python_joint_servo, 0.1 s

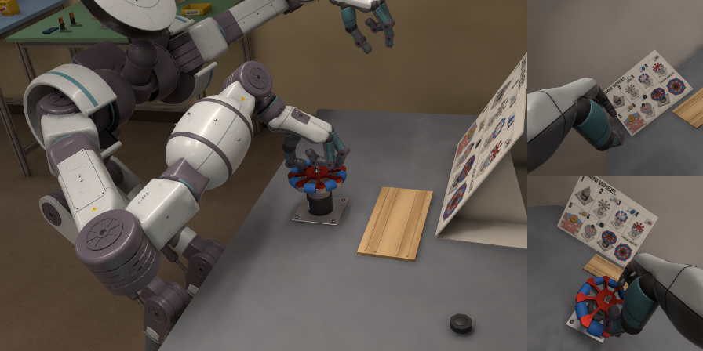R joints 114 38 -67 132 56 -95 75, 622 -1 123, 1 8 -100, 98 19 3, 27, tips 24 25 134, 25 91 135, 9 54 93. L joints 150 79 -84 133 66 -79 55, 640 330 301, 32 6 -94, -95 0 -32, 22, tips 21 -29 153, 22 -87 155, 9 -55 92. Torso joints 286. Camera 1196 -1034 815, -49 71 -50, 85 50 -13
right.servo_j([1.990, 0.671, -1.175, 2.300, 0.972, -1.656, 1.302])
right.gripper.move(0.027)
right.move_thumb(0.024, 0.025, 0.134)
right.move_index(0.025, 0.091, 0.135)
right.move_middle(0.009, 0.054, 0.093)
left.servo_j([2.612, 1.375, -1.465, 2.327, 1.151, -1.372, 0.964])
left.gripper.move(0.022)
left.move_thumb(0.021, -0.029, 0.153)
left.move_index(0.022, -0.087, 0.155)
left.move_middle(0.009, -0.055, 0.092)
torso.move(0.286)

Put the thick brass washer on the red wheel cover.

right.servo_j([1.993, 0.750, -1.173, 2.292, 0.934, -1.597, 1.234])
right.gripper.move(0.025)
right.move_thumb(0.024, 0.027, 0.133)
right.move_index(0.025, 0.089, 0.135)
right.move_middle(0.009, 0.055, 0.092)
left.servo_j([2.612, 1.374, -1.464, 2.327, 1.151, -1.373, 0.965])
left.move_thumb(0.021, -0.028, 0.153)
left.move_index(0.022, -0.086, 0.154)
